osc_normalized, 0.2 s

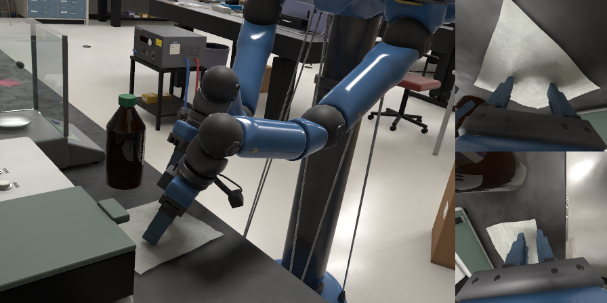R 640 -23 53, 39 -10 -91, -88 23 -41, 24. L 743 35 18, 16 -39 -91, 93 37 0, 70. Camera 1313 542 492, -77 -51 -38, -59 80 12

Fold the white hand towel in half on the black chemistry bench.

[0.031, 0.014, -0.006, 0.009, 0.049, 0.000, 0.49, -0.066, 0.135, -0.001, -0.005, -0.005, -0.110, -0.49]
